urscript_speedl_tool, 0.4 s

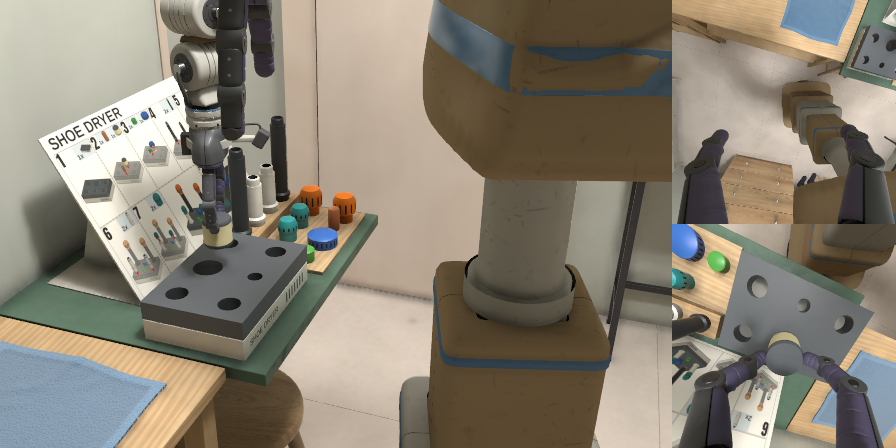R -184 508 1029, 1 100 -1, 0 -1 -100, 38, tips 0 -27 145, 0 28 146. L -65 164 551, 0 100 0, 6 0 100, 126, tips 0 75 146, 0 -74 147. Base. Camera 666, 0 45 89, 100 1 0

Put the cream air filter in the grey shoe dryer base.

speedl(in_tool([-0.035, 0.004, 0.062, 0.00, 0.00, 0.00]), a=5) # right
rq_move(207) # right
set_thumb([0.000, 0.000, 0.000]) # right
set_index([0.000, 0.000, 0.000]) # right
speedl(in_tool([0.000, 0.000, 0.000, 0.00, 0.00, 0.00]), a=5) # left
rq_move(0) # left
set_thumb([0.000, 0.000, 0.000]) # left
set_index([0.000, 0.000, 0.000]) # left
set_base([0.000, 0.000, 0.000])
